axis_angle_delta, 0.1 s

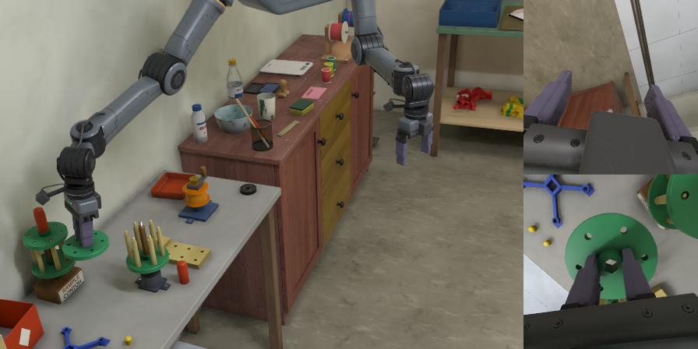R 190 -846 215, 0 -14 -99, -100 0 0, 30. L 459 61 214, 0 0 -100, 0 -100 0, 94. Base. Camera 1514 -1219 1092, -71 50 -49, 60 79 -7

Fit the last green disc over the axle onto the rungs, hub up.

right position: 0.2 1.2 1.0; gripper: 0.0
left position: 0.0 0.0 0.0
base: 0.0 0.0 0.0
